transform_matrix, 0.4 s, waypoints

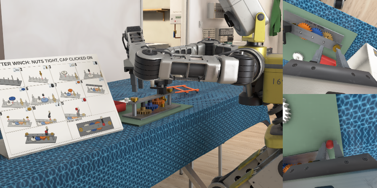R 456 -152 27, 1 0 -100, -22 -98 0, 23. L 453 126 128, -3 -11 -99, 7 99 -11, 41. Base. Camera -129 1415 367, 40 -90 -19, -92 -40 0
right matrix: 0.976 -0.220 0.010 0.456 -0.220 -0.976 0.002 -0.152 0.009 -0.004 -1.000 0.027; gripper: 0.023
left matrix: -0.997 0.074 -0.026 0.453 0.077 0.991 -0.110 0.126 0.018 -0.111 -0.994 0.128; gripper: 0.041
base: 0.000 0.000 0.000

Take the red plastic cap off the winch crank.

right matrix: 0.975 -0.220 -0.006 0.457 -0.220 -0.975 0.000 -0.151 -0.005 0.001 -1.000 0.020; gripper: 0.000
left matrix: -0.707 0.708 0.004 0.458 0.708 0.707 -0.001 0.148 -0.003 0.002 -1.000 0.123
base: -0.001 0.000 0.000
